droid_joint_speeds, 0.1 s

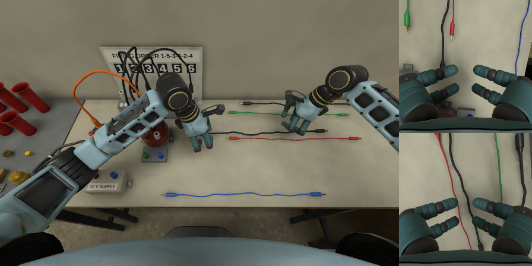R joints 39 60 -41 95 81 -84 37, 490 -308 68, 7 28 -96, 97 -24 0, 20, tips 19 -18 109, 19 18 109, -19 19 109, -19 -19 109. L joints 42 19 -52 107 56 -95 71, 417 -23 92, 3 -36 -93, -100 -10 0, 22, tips 19 19 109, 19 -19 109, -19 -18 109, -19 19 109. Torso joints 734. Base. Head 0 57. Camera 124 -1 571, 54 0 -84, 0 -100 0

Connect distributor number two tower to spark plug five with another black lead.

[0.18, 0.03, -0.13, -0.48, -0.29, -0.19, -0.82, 0.82, 0.000, 0.000, 0.000, 0.000, 0.000, 0.000, 0.000, 0.000, 0.000, 0.000, 0.000, 0.000, 0.54, -0.78, -0.38, -1.22, -0.12, -0.22, -0.29, 0.81, 0.000, 0.000, 0.000, 0.000, 0.000, 0.000, 0.000, 0.000, 0.000, 0.000, 0.000, 0.000, 0.000, 0.000, 0.000, 0.00, 0.00, 0.00]
